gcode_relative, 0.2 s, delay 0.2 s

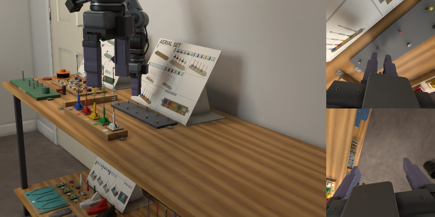R 523 -226 1100, 0 0 -100, 0 -100 0, 94. L 199 525 856, 0 -1 -100, 15 -99 1, 17. Base. Camera 928 -904 1268, -38 88 -29, 92 40 2

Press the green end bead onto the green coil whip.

T2 G91 G1 X0.8 Y1.1 Z-12.3
